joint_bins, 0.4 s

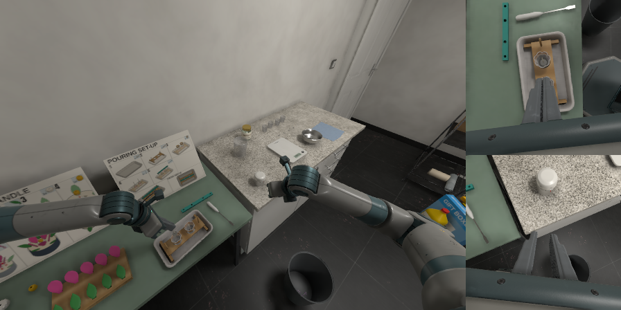R joints 38 45 -51 134 36 -99 63, 535 -226 1050, 46 2 -89, 2 -100 -1, 24. L joints 67 57 -96 132 53 -62 31, 466 201 999, 22 -26 -94, -77 -64 0, 1. Torso joints 904. Base. Head -6 41. Camera 138 -7 1637, 75 -8 -66, -10 -100 0

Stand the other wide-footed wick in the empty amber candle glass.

128 128 128 129 128 128 128 47 125 128 127 127 124 130 128 0 128 128 128 128 128 128
